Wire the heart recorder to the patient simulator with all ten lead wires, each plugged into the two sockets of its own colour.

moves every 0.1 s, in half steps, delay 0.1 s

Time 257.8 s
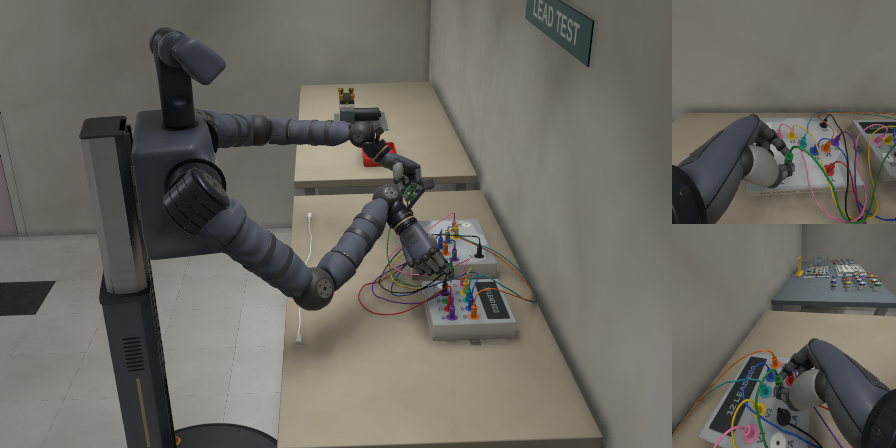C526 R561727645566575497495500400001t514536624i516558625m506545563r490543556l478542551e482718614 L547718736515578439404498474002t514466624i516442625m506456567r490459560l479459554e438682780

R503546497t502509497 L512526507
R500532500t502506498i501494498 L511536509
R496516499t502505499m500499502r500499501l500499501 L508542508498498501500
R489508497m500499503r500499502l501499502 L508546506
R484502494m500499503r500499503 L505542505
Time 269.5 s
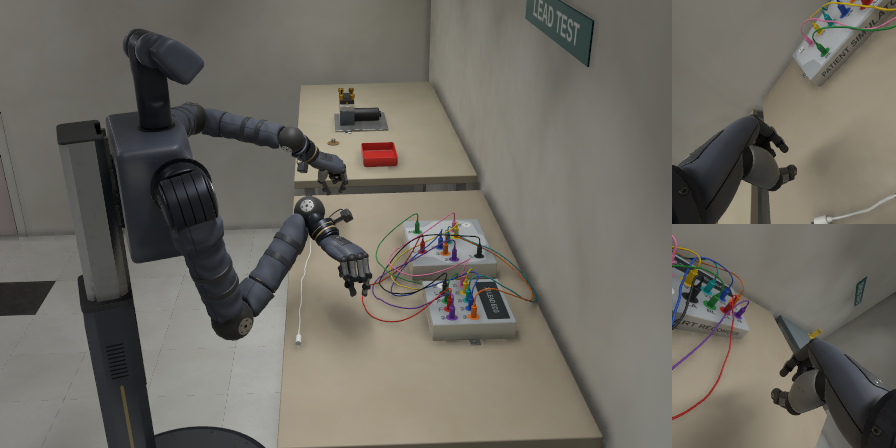C526 R505730631513591460572463440010t515529624i515565625m507543574r490540566l479539559e435738615 L491729777505594534401509490011t515472625i515435625m507456574r490460566l478461560e389674786

R435520483471472529500e451510466 L446528523543504505500
R436524485471470529500e450508462 L452530520541504505500
R436528485471470531500e449504458 L459530518539504506500
R435530483471472529500 L467532515535504505500
R435536483471474529500e443498458 L476534511526504503500
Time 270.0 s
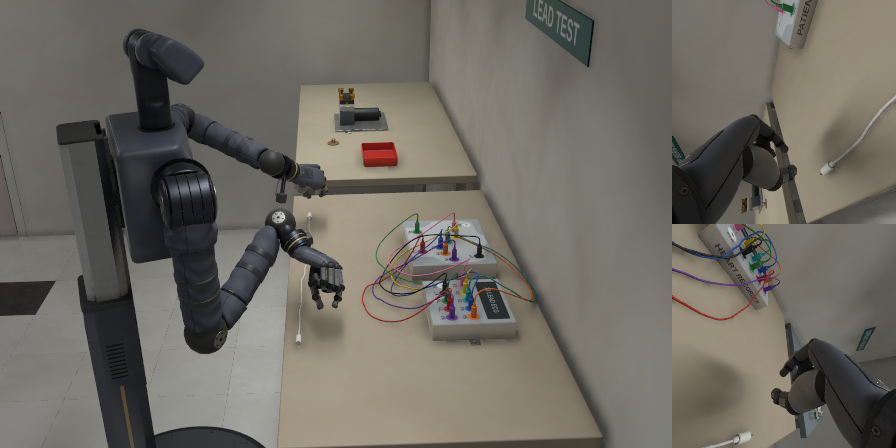C526 R486736625502577437594477475010t515529624i515565625m507543574r490540566l479539559e418740603 L476737785504572570400506498011t515472625i515435625m507456574r490460566l478461560e382676785

R439538484473474528500e425494471 L481534507519502503500
R449534487477478523500e424490480 L489528505
R460526492484484517500e447490482 L494524502504500501500
R478516496491490511500
hold
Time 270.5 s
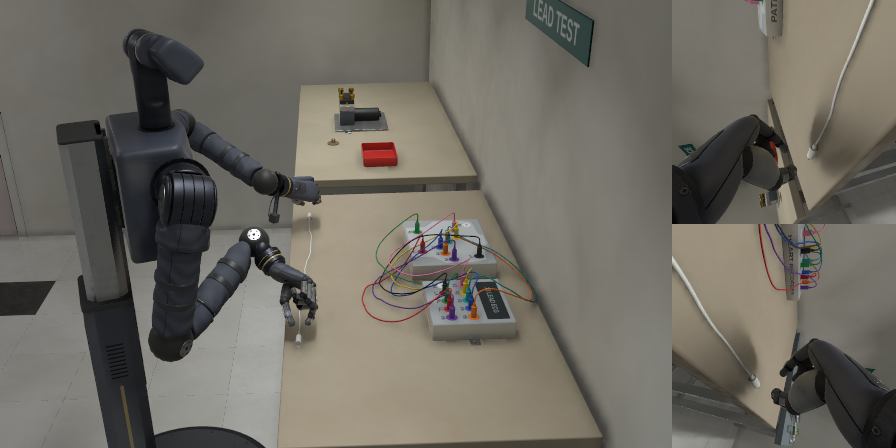C526 R472744622502563423600494498010t515529624i515565625m507543574r490540566l479539559e404738597 L472744787504563578400505501011t515472625i515435625m507456574r490460566l478461560e382679785

L502500499
hold
R500502500 L500502500
R502516499 L502516499500498500500
R504532499500502500500 L506532498
